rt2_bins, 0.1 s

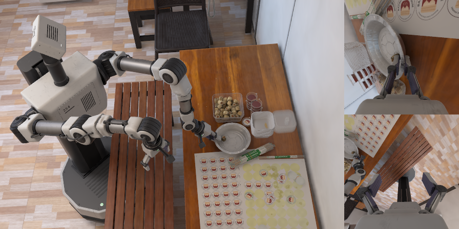R 648 14 452, 0 0 -100, 0 -100 0, 96. L 601 429 32, 48 43 -77, -57 -51 -64, 10. Camera 1296 -398 1831, -45 36 -82, 72 69 -9

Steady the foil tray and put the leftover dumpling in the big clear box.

0 128 128 128 128 128 128 0 126 127 129 128 128 128 231
